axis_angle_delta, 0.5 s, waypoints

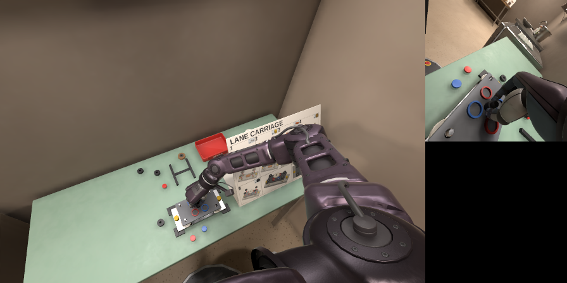R 377 -99 64, 1 0 -100, -5 100 0, 6, tips 13 26 104, 13 51 105, 6 38 53, -8 35 47, -18 35 43. Base. Camera 119 -36 759, 56 -27 -78, -44 -90 0

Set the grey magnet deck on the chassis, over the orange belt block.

position: -0.1 0.0 -0.3; rotation: -0.50 -0.70 -0.52 0.2; gripper: 0.0; thumb: 0.0 0.9 -0.2; index: 0.1 -0.8 -0.2; middle: 0.0 0.0 0.0; ring: 0.0 -0.1 0.1; little: 0.1 -0.1 0.1
base: 0.0 0.0 0.0
